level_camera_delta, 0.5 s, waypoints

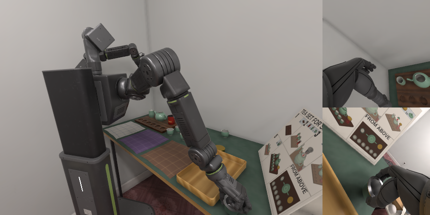R 203 443 375, 0 100 0, 86 0 -51, 39, tips 13 12 104, 20 65 105, 5 62 105, -8 34 51, -18 33 46. L -161 43 1256, 0 100 0, -30 0 -95, 81, tips 13 10 103, 18 -89 104, 3 -90 105, -11 -90 102, -24 -88 86. Base. Camera 483, -2 27 96, 100 6 0

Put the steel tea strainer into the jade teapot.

R500475505499500501485t500507499i500497500m500494499r500500498l500500498 L500500500 B500500500
